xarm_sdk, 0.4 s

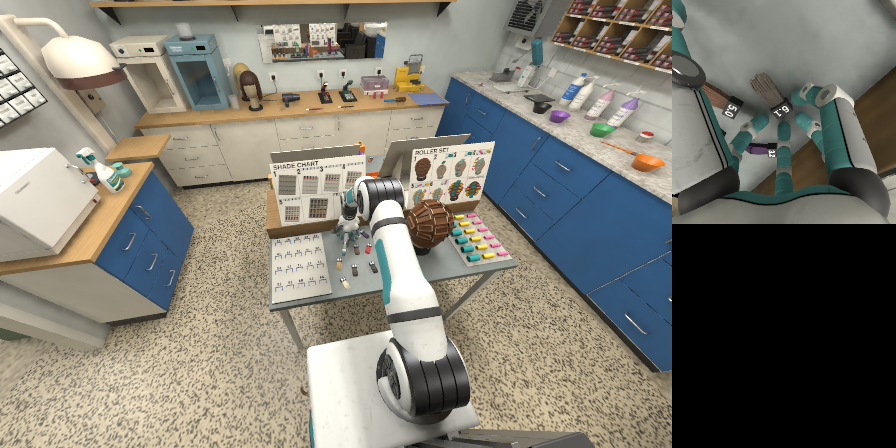R 703 -20 19, 0 0 -100, 93 -38 0, 93, tips 0 -119 127, 27 -9 147, 13 18 147, -13 18 147, -27 -9 147. Base. Head -11 48. Camera 21 172 906, 65 -13 -75, -19 -98 0
arm.set_servo_cartesian([702.7, -19.9, 18.7, -179.8, 0.1, 67.7])
arm.set_gripper_position(501)
arm.move_thumb(0.0, -118.5, 127.2)
arm.move_index(27.1, -8.9, 147.0)
arm.move_middle(13.3, 18.1, 147.1)
arm.move_ring(-13.2, 18.4, 146.9)
arm.move_little(-27.1, -8.9, 147.0)
base.move(0.0, 0.0, 0.0)
head.move(-10.8, 48.2)

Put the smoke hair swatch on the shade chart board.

arm.set_servo_cartesian([703.5, -19.7, 14.4, -179.8, 0.1, 67.7])
arm.set_gripper_position(502)
arm.move_thumb(0.0, -118.6, 127.4)
arm.move_index(26.6, -9.2, 146.7)
arm.move_middle(13.7, 18.2, 147.4)
arm.move_ring(-13.0, 18.2, 146.8)
arm.move_little(-26.6, -9.2, 146.7)
base.move(0.1, -0.1, 0.0)
